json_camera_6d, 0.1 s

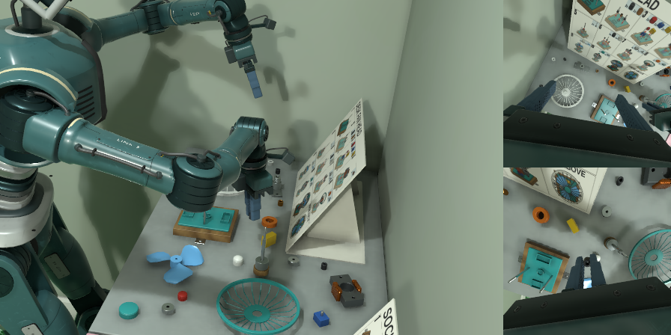R 3 103 1447, 2 86 50, 46 44 -77, 12. L 7 -214 1613, 28 82 49, 12 47 -87, 110. Base. Camera 882, 8 -88 -46
{"right": {"position": [0.003, 0.103, 1.447], "rotation": [0.886, -0.250, 0.391, 0.463, 0.437, -0.771], "gripper": 0.012}, "left": {"position": [0.007, -0.214, 1.613], "rotation": [0.951, -0.307, -0.031, 0.125, 0.475, -0.871], "gripper": 0.110}, "base": [0.000, 0.000, 0.000]}

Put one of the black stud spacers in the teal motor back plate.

{"right": {"position": [-0.034, 0.084, 1.469], "rotation": [0.861, -0.264, 0.435, 0.509, 0.435, -0.743], "gripper": 0.000}, "left": {"position": [0.006, -0.214, 1.613], "rotation": [0.951, -0.307, -0.031, 0.125, 0.475, -0.871], "gripper": 0.110}, "base": [0.000, 0.000, 0.000]}
